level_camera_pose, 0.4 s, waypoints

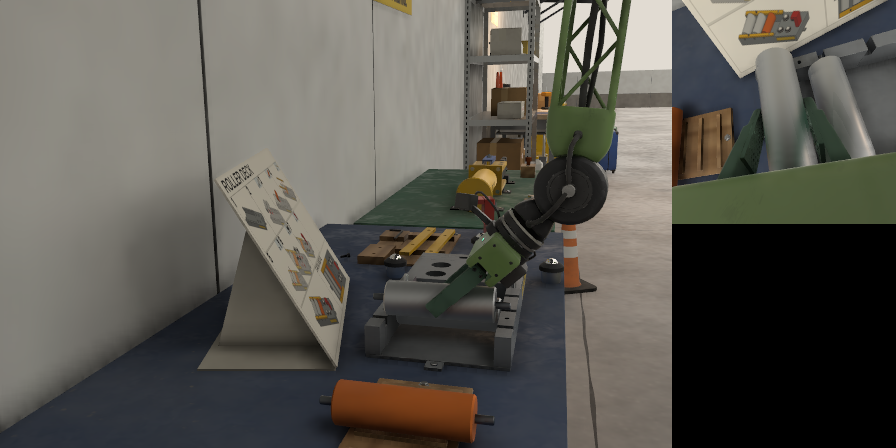R 131 310 909, -69 69 22, 30 0 95, 49. Base. Camera 384, -1 21 98, 100 3 0
R533577477431569522530500595049 B500500500

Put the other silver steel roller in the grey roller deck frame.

R533584477432569523531499595041
